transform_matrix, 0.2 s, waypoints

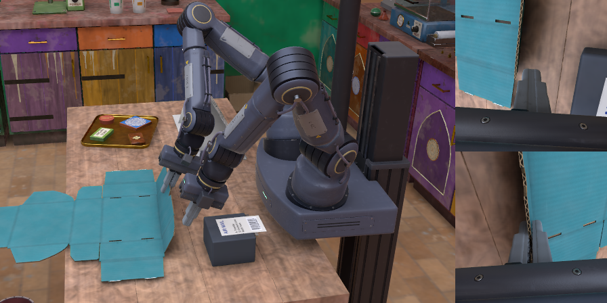R 440 -57 54, 41 -1 -91, 91 -1 41, 3. L 401 176 92, 40 -13 -91, -92 -4 -40, 0. Base. Camera 525 1492 923, -15 -89 -44, -99 15 2
right matrix: 0.013 0.911 0.413 0.440 1.000 -0.008 -0.014 -0.057 -0.009 0.413 -0.911 0.054; gripper: 0.003
left matrix: -0.014 -0.915 0.402 0.401 -0.990 -0.043 -0.133 0.176 0.139 -0.400 -0.906 0.092; gripper: 0.000
base: 0.000 0.000 0.000

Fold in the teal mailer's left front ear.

right matrix: 0.004 0.915 0.404 0.439 1.000 -0.003 -0.004 -0.057 -0.002 0.404 -0.915 0.054; gripper: 0.000
left matrix: -0.005 -0.915 0.403 0.413 -0.990 -0.051 -0.130 0.175 0.139 -0.400 -0.906 0.069
